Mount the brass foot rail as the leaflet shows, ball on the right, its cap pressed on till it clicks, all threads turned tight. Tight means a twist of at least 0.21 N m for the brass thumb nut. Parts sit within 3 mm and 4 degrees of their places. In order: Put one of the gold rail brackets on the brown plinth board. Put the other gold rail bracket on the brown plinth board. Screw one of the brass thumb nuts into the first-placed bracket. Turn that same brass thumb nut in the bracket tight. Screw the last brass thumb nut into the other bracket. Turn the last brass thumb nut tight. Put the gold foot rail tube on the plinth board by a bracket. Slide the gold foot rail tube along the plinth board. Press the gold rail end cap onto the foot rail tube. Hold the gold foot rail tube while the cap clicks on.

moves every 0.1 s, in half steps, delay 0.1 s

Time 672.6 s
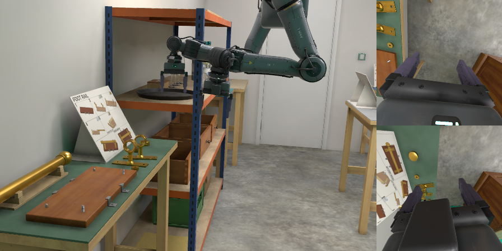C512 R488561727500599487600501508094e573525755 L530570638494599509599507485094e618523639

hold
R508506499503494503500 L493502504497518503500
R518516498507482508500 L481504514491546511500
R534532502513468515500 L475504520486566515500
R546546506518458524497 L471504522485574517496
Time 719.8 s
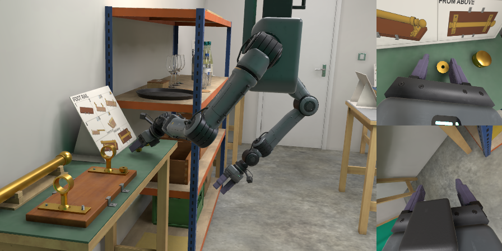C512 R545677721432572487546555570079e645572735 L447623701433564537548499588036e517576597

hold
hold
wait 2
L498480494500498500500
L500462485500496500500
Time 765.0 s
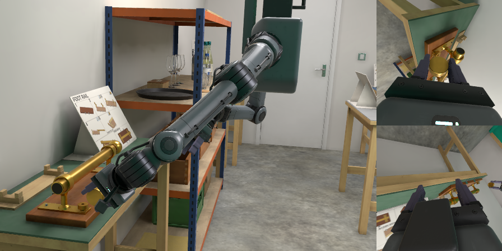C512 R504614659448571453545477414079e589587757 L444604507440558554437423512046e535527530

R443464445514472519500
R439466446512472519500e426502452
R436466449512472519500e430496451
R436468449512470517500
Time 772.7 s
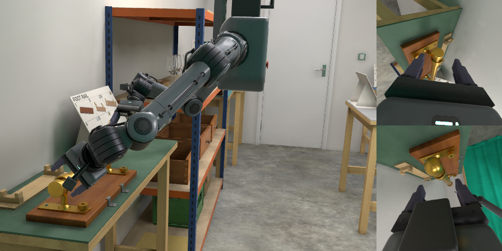C512 R443584632473564428593500464078e507574730 L430587500440559554437424513070e516517530

L518482478
L509492489
L503498497
hold
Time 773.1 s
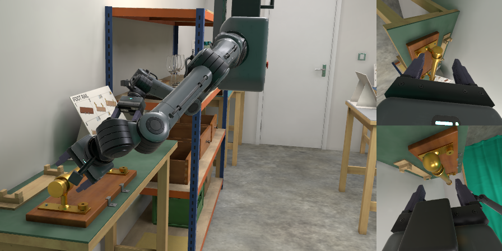C512 R443583632473564428593500465078e506574729 L433584495440558555437424513070e516520530

L498500501
hold
hold
hold
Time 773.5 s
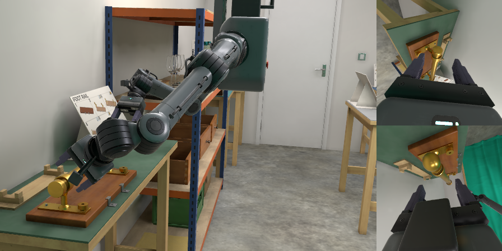C512 R443583632473564428594500465078e506574729 L433584495440558555437423512070e516520530

hold
hold
hold
hold
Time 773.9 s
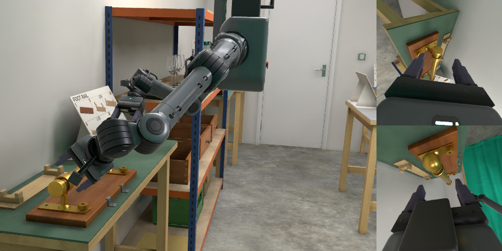C512 R443583632473564428594500465078e506574729 L433584495440558555437423512070e516520530

hold
hold
hold
hold
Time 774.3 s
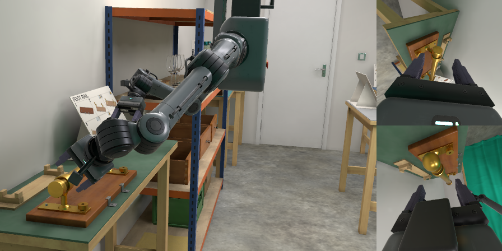C512 R443583632473564428594500465078e506574729 L433584495440558555437423512070e516520530

done
